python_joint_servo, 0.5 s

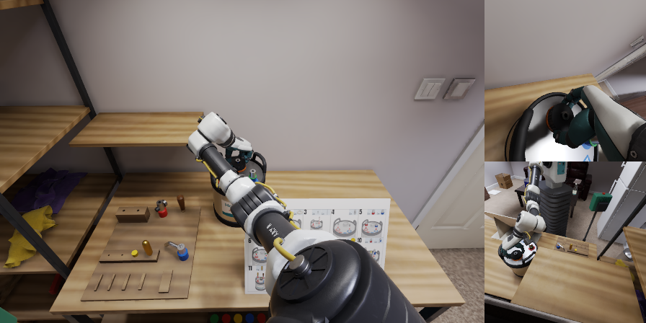R joints 39 36 54 -9 -95 83, 445 -649 216, 1 1 -100, -31 -95 -1, 52, tips 15 14 124, 24 81 125, 6 81 125, -10 43 56, -22 42 51. Torso joints 437. Base. Head -56 38. Camera 42 -77 772, 44 -65 -62, -83 -56 0
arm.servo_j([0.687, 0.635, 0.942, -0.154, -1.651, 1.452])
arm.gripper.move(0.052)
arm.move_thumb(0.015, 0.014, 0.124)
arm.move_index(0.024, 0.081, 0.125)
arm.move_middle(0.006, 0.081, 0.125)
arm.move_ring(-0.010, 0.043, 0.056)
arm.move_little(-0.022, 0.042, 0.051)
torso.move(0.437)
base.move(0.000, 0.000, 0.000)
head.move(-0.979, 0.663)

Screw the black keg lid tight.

arm.servo_j([0.632, 0.657, 1.015, -0.113, -1.626, 1.375])
arm.gripper.move(0.058)
arm.move_thumb(0.016, 0.010, 0.125)
arm.move_index(0.024, 0.085, 0.126)
arm.move_middle(0.006, 0.084, 0.125)
arm.move_little(-0.022, 0.041, 0.051)
